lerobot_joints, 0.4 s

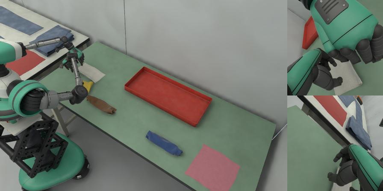R joints 62 13 -60 83 68 -69 -37, 501 98 81, 13 -1 -99, 2 100 -1, 20, tips 15 22 124, 15 71 125, 6 43 74, -10 40 66, -21 39 60. L joints 77 29 -72 61 102 -67 -70, 602 97 79, 12 -1 -99, 1 100 0, 21, tips 15 -22 125, 15 -71 126, 6 -44 74, -10 -40 66, -21 -39 59. Torso joints 253. Base. Camera -238 -1101 1274, 55 36 -76, 57 -82 3
{"right_j1.pos": 61.7, "right_j2.pos": 13.2, "right_j3.pos": -59.8, "right_j4.pos": 82.6, "right_j5.pos": 67.7, "right_j6.pos": -68.6, "right_j7.pos": -36.9, "right_grip.pos": 21, "right_thumb_x.pos": 15.1, "right_thumb_y.pos": 22.2, "right_thumb_z.pos": 124.3, "right_index_x.pos": 15.1, "right_index_y.pos": 71.3, "right_index_z.pos": 125.2, "right_middle_x.pos": 6.1, "right_middle_y.pos": 43.3, "right_middle_z.pos": 74.5, "right_ring_x.pos": -10.3, "right_ring_y.pos": 40.3, "right_ring_z.pos": 65.7, "right_little_x.pos": -21.1, "right_little_y.pos": 38.9, "right_little_z.pos": 59.7, "left_j1.pos": 76.7, "left_j2.pos": 28.8, "left_j3.pos": -71.8, "left_j4.pos": 61.1, "left_j5.pos": 102.3, "left_j6.pos": -66.7, "left_j7.pos": -69.9, "left_grip.pos": 22, "left_thumb_x.pos": 14.9, "left_thumb_y.pos": -21.9, "left_thumb_z.pos": 124.6, "left_index_x.pos": 15.3, "left_index_y.pos": -71.3, "left_index_z.pos": 125.5, "left_middle_x.pos": 6.1, "left_middle_y.pos": -43.9, "left_middle_z.pos": 74.2, "left_ring_x.pos": -9.7, "left_ring_y.pos": -40.0, "left_ring_z.pos": 66.1, "left_little_x.pos": -21.3, "left_little_y.pos": -39.4, "left_little_z.pos": 59.5, "t1.pos": 253.3, "forward.pos": 0.0, "left.pos": 0.0, "turn_left.pos": 0.0}

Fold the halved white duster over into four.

{"right_j1.pos": 61.7, "right_j2.pos": 13.2, "right_j3.pos": -59.9, "right_j4.pos": 82.9, "right_j5.pos": 67.5, "right_j6.pos": -68.6, "right_j7.pos": -36.6, "right_grip.pos": 21, "right_thumb_x.pos": 15.3, "right_thumb_y.pos": 22.1, "right_thumb_z.pos": 124.3, "right_index_x.pos": 14.9, "right_index_y.pos": 71.7, "right_index_z.pos": 125.2, "right_middle_x.pos": 5.7, "right_middle_y.pos": 43.4, "right_middle_z.pos": 74.2, "right_ring_x.pos": -10.4, "right_ring_y.pos": 40.4, "right_ring_z.pos": 65.8, "right_little_x.pos": -21.4, "right_little_y.pos": 39.5, "right_little_z.pos": 59.1, "left_j1.pos": 76.7, "left_j2.pos": 29.2, "left_j3.pos": -71.8, "left_j4.pos": 61.8, "left_j5.pos": 102.3, "left_j6.pos": -66.6, "left_j7.pos": -69.7, "left_grip.pos": 21, "left_thumb_x.pos": 15.3, "left_thumb_y.pos": -22.1, "left_thumb_z.pos": 124.7, "left_index_x.pos": 15.0, "left_index_y.pos": -70.9, "left_index_z.pos": 125.5, "left_middle_x.pos": 6.1, "left_middle_y.pos": -44.0, "left_middle_z.pos": 74.1, "left_ring_x.pos": -9.8, "left_ring_y.pos": -40.0, "left_ring_z.pos": 65.5, "left_little_x.pos": -21.0, "left_little_y.pos": -39.5, "left_little_z.pos": 59.4, "t1.pos": 253.2, "forward.pos": 49.4, "left.pos": -47.0, "turn_left.pos": -0.1}
